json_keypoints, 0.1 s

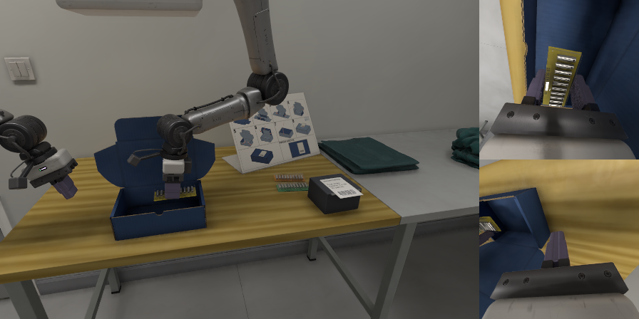R 93 -222 130, -1 34 -94, 2 -94 -34, 0. L 94 36 105, 0 -14 -99, -100 -2 0, 46. Base. Camera 775 89 480, -90 19 -40, 21 98 -1
{"right": {"points": [94.1, -263.1, 243.1, 93.0, -212.5, 133.8, 93.3, -231.3, 127.0]}, "left": {"points": [94.0, 52.3, 223.6, 60.9, 35.4, 104.9, 126.5, 36.5, 104.6]}, "base": [0.0, 0.0, 0.000]}

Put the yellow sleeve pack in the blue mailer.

{"right": {"points": [94.2, -263.3, 243.0, 93.2, -212.5, 133.8, 93.5, -231.7, 126.8]}, "left": {"points": [93.3, 53.2, 191.6, 62.1, 36.3, 72.9, 124.1, 37.2, 72.6]}}
